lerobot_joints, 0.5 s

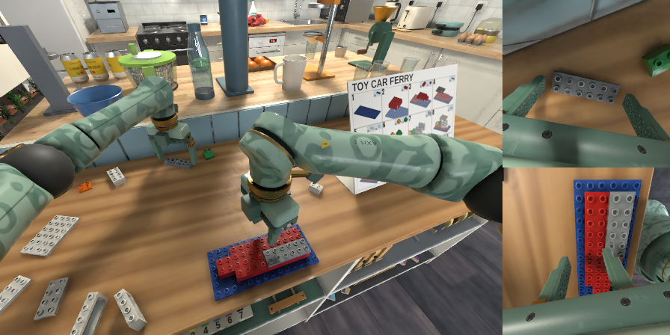R joints 102 9 -87 103 -129 113 -75, 436 26 68, 0 1 -100, -75 -67 0, 45. L joints 90 34 -65 54 110 -118 54, 665 340 26, 0 1 -100, -4 -100 -1, 109. Torso joints 198. Base. Head 10 42. Camera 214 15 436, 73 13 -67, 17 -98 0
{"right_j1.pos": 102.4, "right_j2.pos": 9.5, "right_j3.pos": -86.9, "right_j4.pos": 103.3, "right_j5.pos": -129.2, "right_j6.pos": 113.4, "right_j7.pos": -75.3, "right_grip.pos": 41, "left_j1.pos": 90.2, "left_j2.pos": 34.0, "left_j3.pos": -65.3, "left_j4.pos": 54.3, "left_j5.pos": 109.8, "left_j6.pos": -118.0, "left_j7.pos": 53.9, "left_grip.pos": 99, "t1.pos": 197.8, "forward.pos": 0.0, "left.pos": 0.0, "turn_left.pos": 0.0, "pan.pos": 10.0, "tilt.pos": 42.1}

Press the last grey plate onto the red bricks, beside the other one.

{"right_j1.pos": 102.4, "right_j2.pos": 9.5, "right_j3.pos": -86.9, "right_j4.pos": 103.3, "right_j5.pos": -129.2, "right_j6.pos": 113.4, "right_j7.pos": -75.3, "right_grip.pos": 41, "left_j1.pos": 89.7, "left_j2.pos": 33.7, "left_j3.pos": -65.1, "left_j4.pos": 53.8, "left_j5.pos": 109.0, "left_j6.pos": -117.0, "left_j7.pos": 53.1, "left_grip.pos": 63, "t1.pos": 197.9, "forward.pos": 0.0, "left.pos": 0.1, "turn_left.pos": 0.0, "pan.pos": 10.0, "tilt.pos": 42.1}
